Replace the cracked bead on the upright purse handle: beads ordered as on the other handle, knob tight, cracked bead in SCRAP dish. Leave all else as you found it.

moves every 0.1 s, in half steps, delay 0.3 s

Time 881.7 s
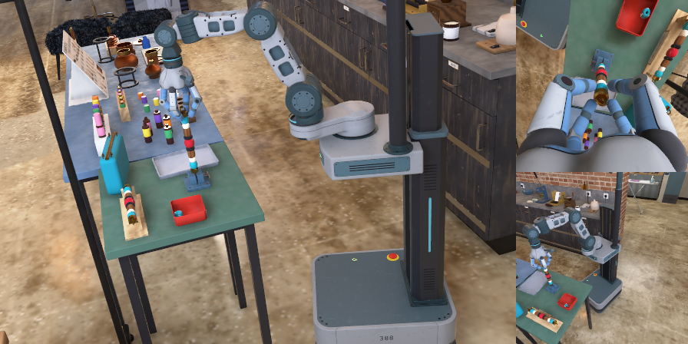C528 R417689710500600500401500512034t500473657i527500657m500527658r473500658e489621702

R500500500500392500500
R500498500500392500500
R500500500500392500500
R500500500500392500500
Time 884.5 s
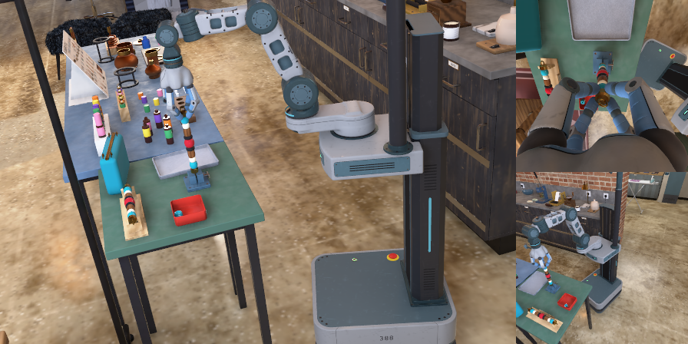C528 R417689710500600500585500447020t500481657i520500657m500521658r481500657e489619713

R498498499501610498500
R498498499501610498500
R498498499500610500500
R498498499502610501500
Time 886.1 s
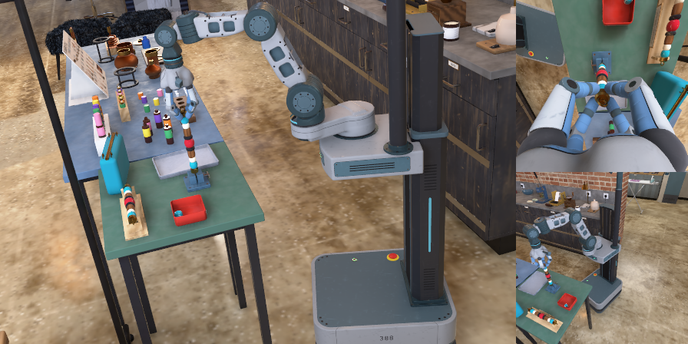C528 R417689710500600500421500562020t500481657i520500657m500520657r481500657e489621701

R497500500500610500500
R497500500499610502500
R497500500502610501500
R499498502502610501500
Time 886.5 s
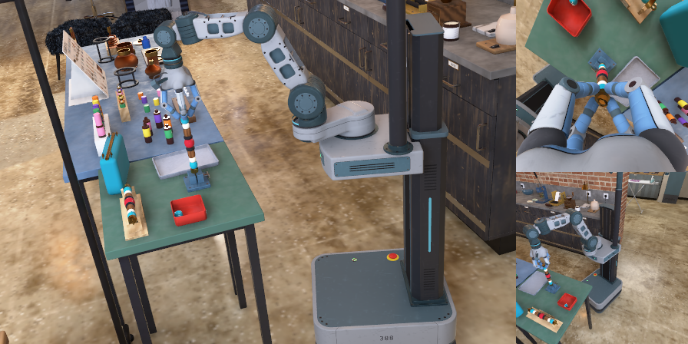C528 R417689710500600500490500600020t500481657i520500657m500520657r481500658e488622699

R499500502500610500500
R499500502500602500500
R499500502500566500500
hold
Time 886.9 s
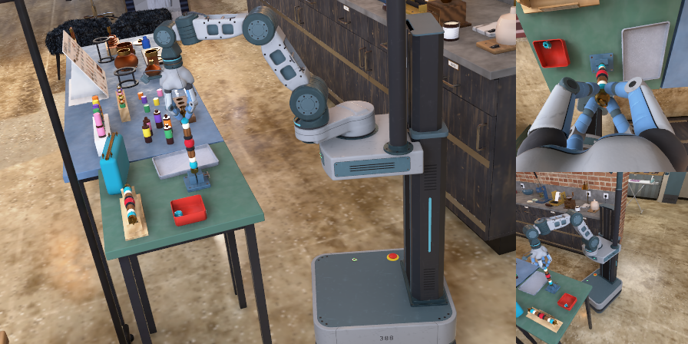C528 R417689710500600500573500569020t500481657i520500657m500520658r481500658e488623697

hold
R500498500500500500500
hold
hold
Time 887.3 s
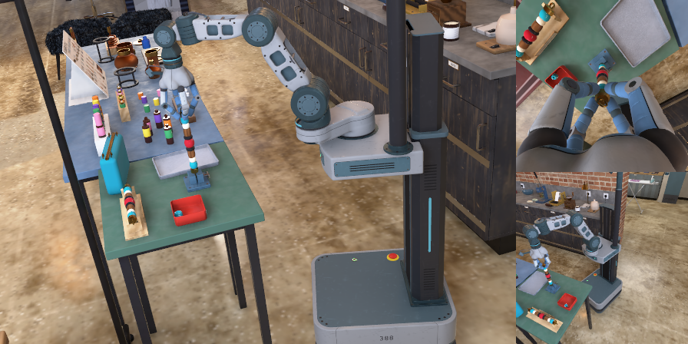C528 R417689710500600500593500536020t500481657i520500657m500520658r481500658e488624697

R500500500500492500500t500504498i493500497m500492497r508500497
R500500500500482500500t500499500i499500500m500499500r499500500
R499500502500470500500t500498500i502500500m500502500r498500500
R499500502500454500500t500496500i504500500m500504500r496500500e501502496
R500500500500428500500t500494500i507500499m500506499r494500499
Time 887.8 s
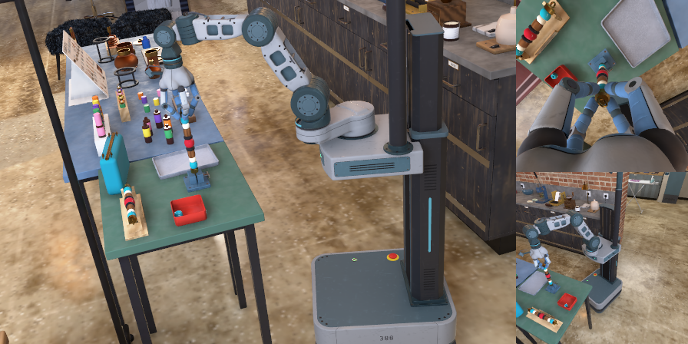C528 R417689710500600500592500539020t500481657i520500657m500521658r480500658e488624697

R501500498500406500500t500494500i506500500m500506499r494500499
R500500500500394500500m500503499
R499500502500392500500i501500500m500501500r498500500
R500500500500390500500
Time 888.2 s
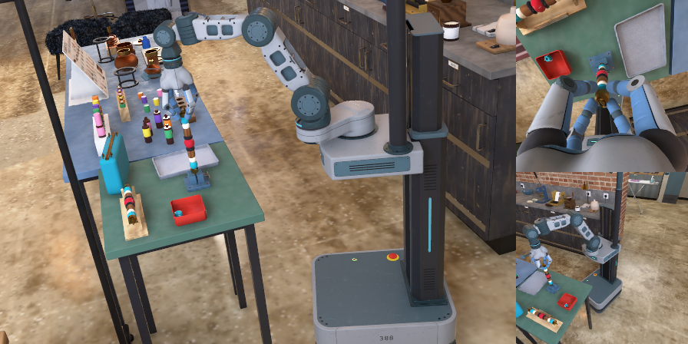C528 R417689710500600500568500573030t500476657i525500657m500525658r475500658e488624697

R502500501500390500500r501500500
R500498500500392500500
R500500500500392500500
R500500500498392499500
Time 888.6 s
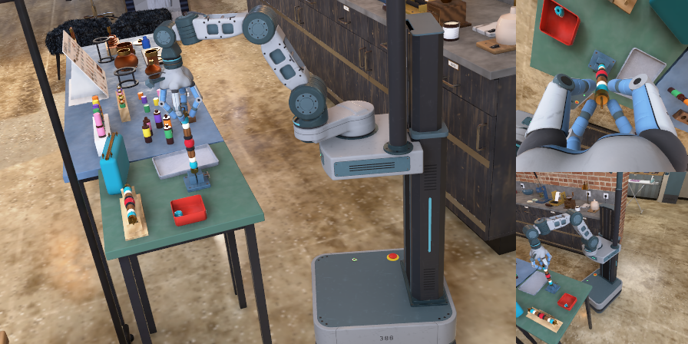C528 R417689710500600500495500600035t500473657i527500657m500527657r472500657e488622698

R502500501498392499500e499500507
R500500500500392500500
R500500500500392500500
R499500502500392500500
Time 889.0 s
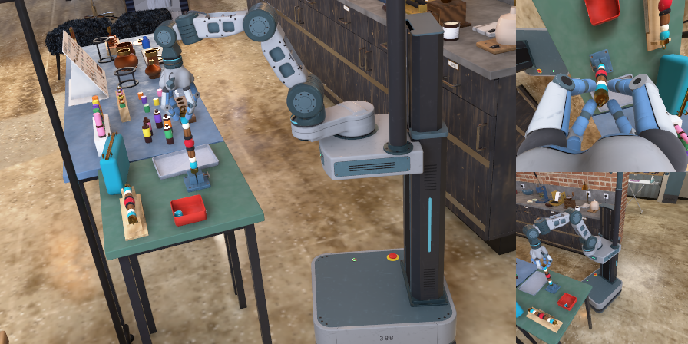C528 R417689710500600500425500566035t500473657i527500657m500527657r473500657e489621701

R500500503500390500500
R501500498500390500500
R501500498500392500500
R499500502500392500500
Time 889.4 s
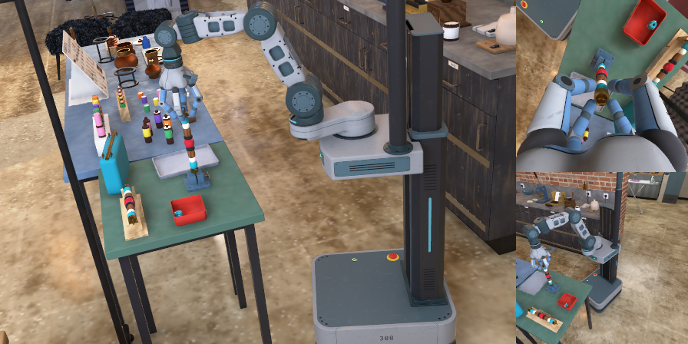C528 R417689710500600500400500492035t500473657i527500657m500527657r473500657e489621702

R499498502500392500500
R500498500500392500500
R500500500500392500500
R500500500500392500500
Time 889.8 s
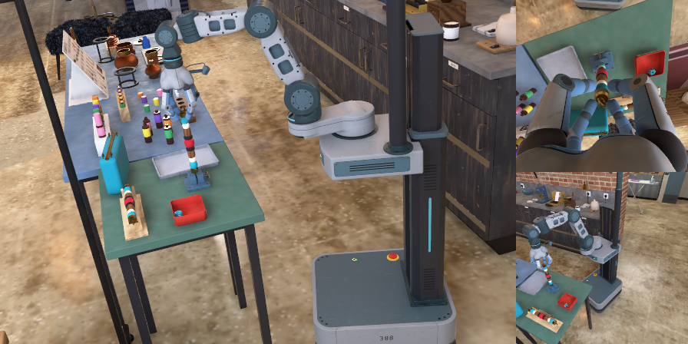C528 R417689710500600500437500423035t500473657i527500657m500527657r473500657e489620705

R500500500500392500500
R500500500500392500500e501498508
R500500500500392500500
R501500498500390500500
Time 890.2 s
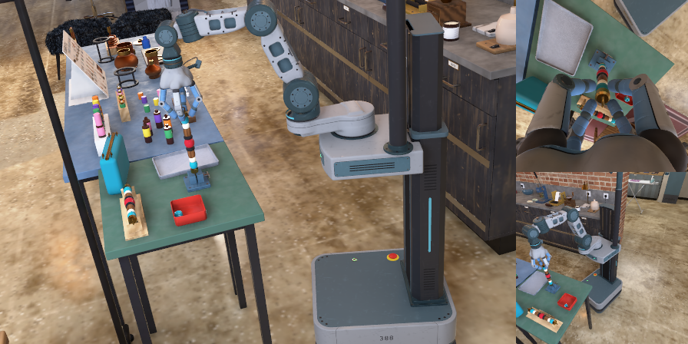C528 R417689710500600500521500402035t500473657i527500657m500527657r473500657e489620710

R500500500500390500500
R499500502500392500500
R500500500500400500500
R500500500499436502500
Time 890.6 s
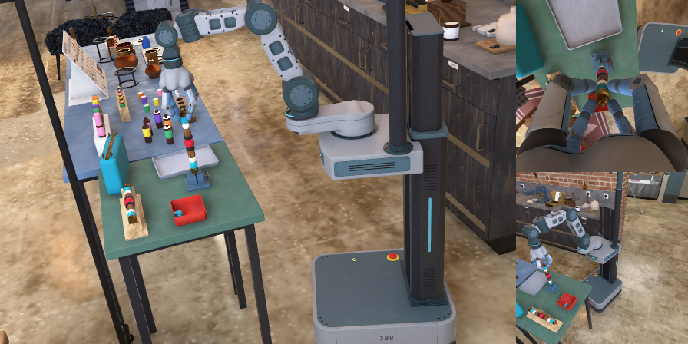C528 R417689710500600500579500439035t500473657i527500657m500527657r473500657e489619711

R502500501499476502500
hold
R500500500
hold
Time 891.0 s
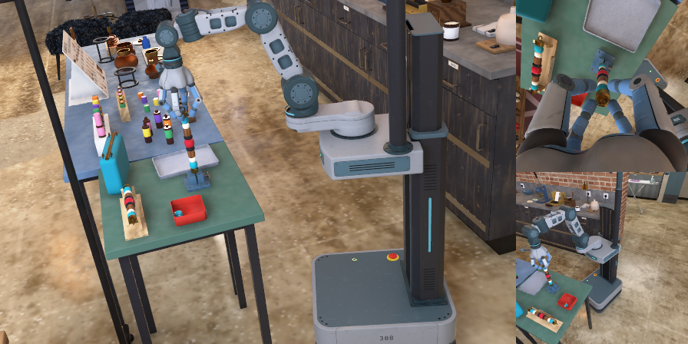C528 R417689710500600500600500493035t500473657i527500657m500527657r473500657e489619714

R500500500500504500500t500510500i490500500m500489500r510500500
R500500500500512500500t500502500i496500499m500496499r504500499
R500500500500516500500t500503500i497500500m500496500r503500500
R500498500500514500500t500505500i498500500r504500500
R500498500500512500500t500504500i501500500r504500500
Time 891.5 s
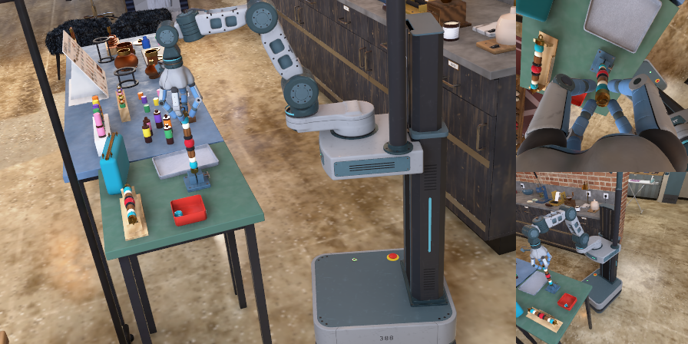C528 R417689710500600500600500492032t500475657i526500657m500526658r474500657e489619715

R500500500500514500500t500505500i501500500r504500500
R500500500500538500500t500502499i496500498m500495498r503500498
R500500500500576500500t500505497i490500496m500489495r509500496
R502500501500600500500t500508495i485500494m500484493r513500493
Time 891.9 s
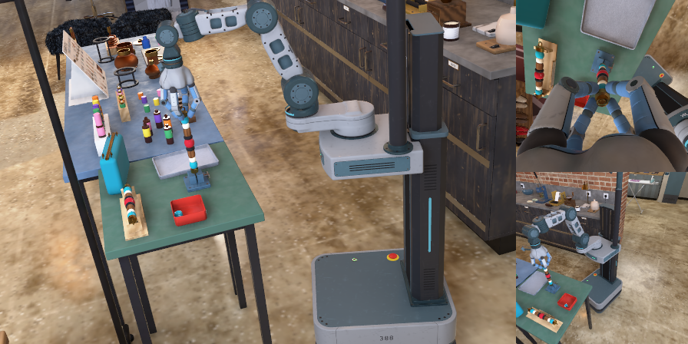C528 R417689710500600500598500480024t500480658i522500657m500523658r479500658e489619714

R500500500500608500500t500509495i485500493m500484492r514500493e500502477
R500500500500610500500m500485493
R501500498500610500500r512500494
R501498498500610500500
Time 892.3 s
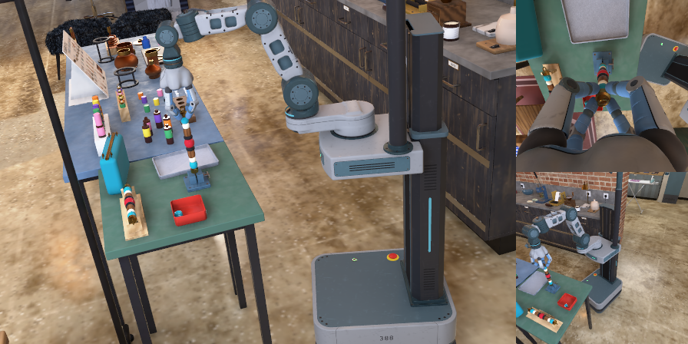C528 R417689710500600500579500438021t500481657i521500657m500521657r481500657e489619712

R500498497500610500500
R500500497500610500500
R500500497500610500500
R500500497500610500500
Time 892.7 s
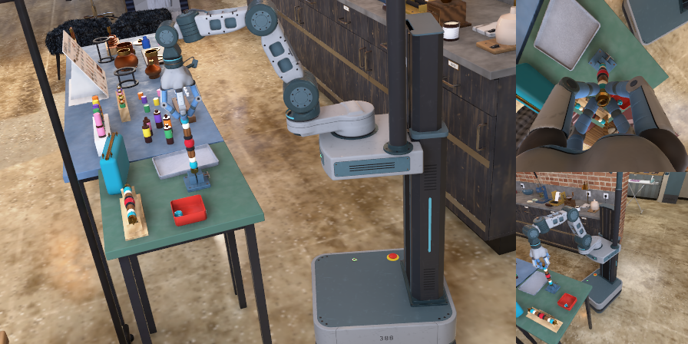C528 R417689710500600500499500400020t500482656i521500657m500521657r481500656e489620708

R498500496500610500500
R497500498500610500500
R497500498500608500500
R497500498500608500500
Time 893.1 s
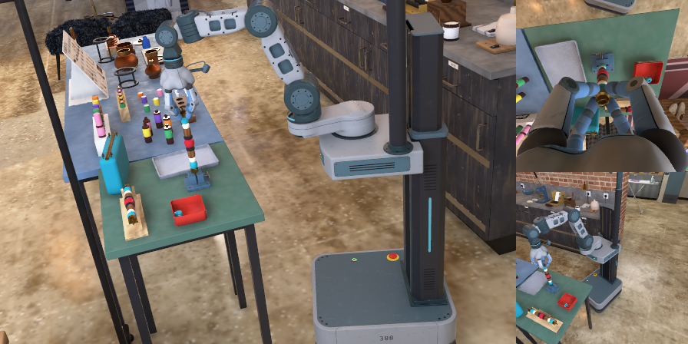C528 R417689710500600500434500425020t500481657i521500657m500521657r481500657e489620706

R497500498500610500500
R497500498502610501500
R496500499500610503500
R496500499500610503500
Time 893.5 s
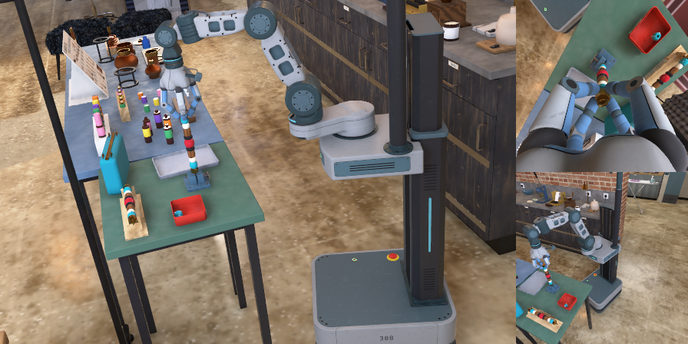C528 R417689710501600500400501495020t500481657i521500657m500521657r481500657e489620703

R496500499500610500500e495508483
R496500499500610500500
R496500499500610500500
R496500502500610503500
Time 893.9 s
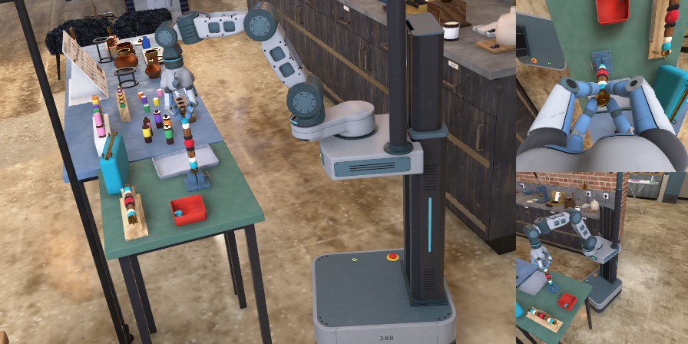C528 R418689710500600500428500569020t500481657i521500657m500521657r481500657e489621701

R497500500502610501500
R497500500500610500500t500507497i490500495m500488494r512500494
R500500500500496500500t500508496i488500494m500486493r514500493
Ri489500495r516500492
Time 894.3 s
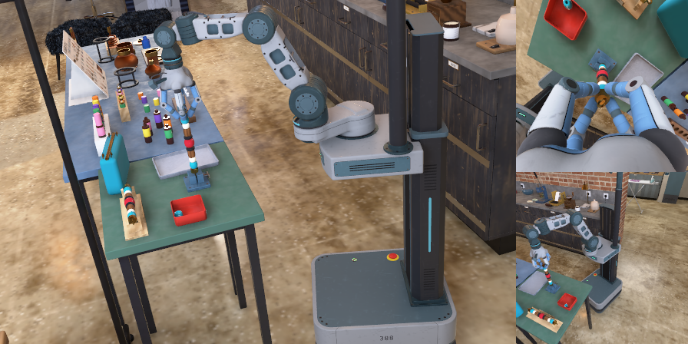C528 R417689710500600500500500600020t500481656i519500656m500520657r480500657e488622698

Rm499485493
Rm499486493
hold
Rm499485493
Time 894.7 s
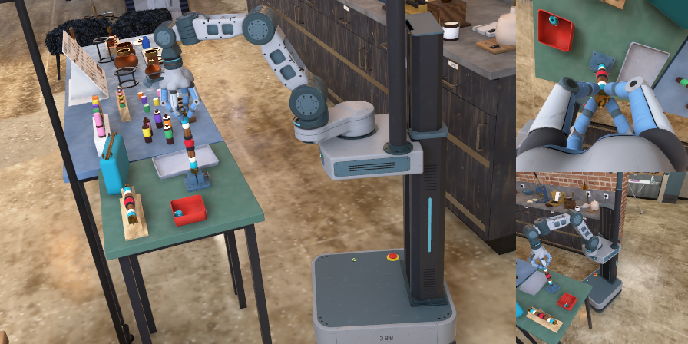C528 R417689710500600500518500598020t500481656i519500656m500521657r479500657e488623698

R502500501500504500500t500511495i484500492m499481490r520500489
R502500501500512500500i483500492m498480490r521500489
R502500501500526500500m498480490
R502500501500538500500m498480490
R502500501500546500500t500512494i483500491m498480489
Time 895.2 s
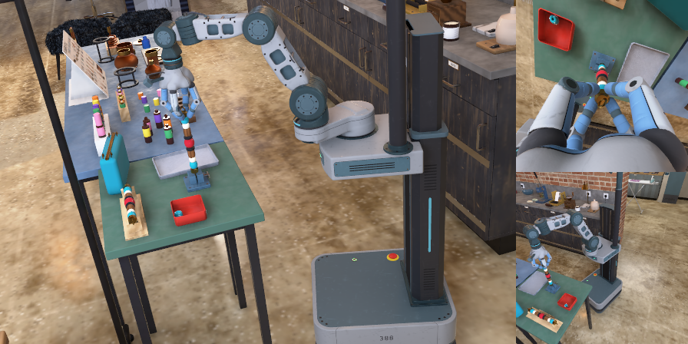C528 R417689710500600500521500598020t500481656i519500656m500521657r480500657e488623698

R502500501500548500500m498480489
R500500500500536500500m498480489
R500500500m498481490
Rm497481490
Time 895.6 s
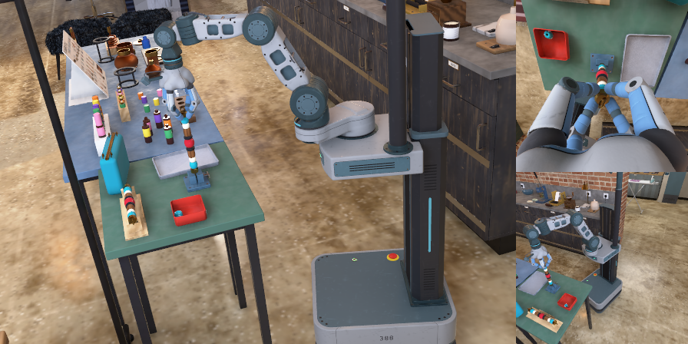C528 R417689710500600500550500586019t500481656i519500656m500520657r481500656e488623697

Rm497481490
Rm497481490
Rt500508497i488500495m498487494r513500494
R500498500t500502499i497500499m500497499r503500499
Rt500498500i502500500m500502500r498500500
R500498500t500496500i503500500m500504500r496500500
Rt500493500i507500500m500506500r493500500
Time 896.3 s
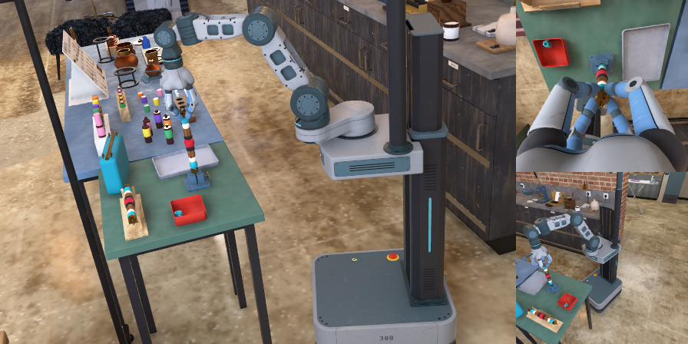C528 R417689710500600500556500583020t500481657i520500657m500520657r480500657e488623697

Rt500480500i520500500m500520500r480500500
R500494500t500473500i527500500m500526500r474500500
R500484500t500478500i522500500r478500500
R507468501i513500500m500512500
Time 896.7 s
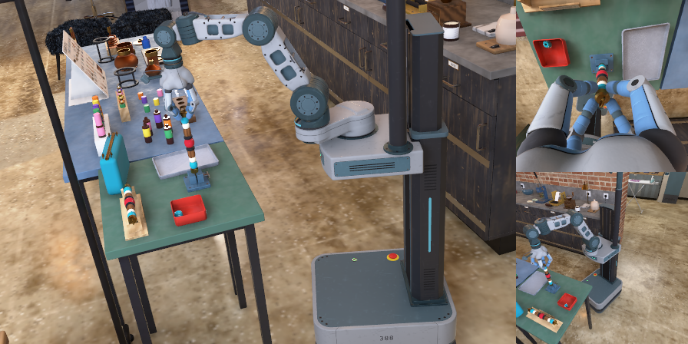C528 R417689710500600500556500583036t500472657i527500657m500528657r472500657e488623697

R524450501r495500500
R549440503
R574442503e563478481
R590452503t500500501m500501500e580478474
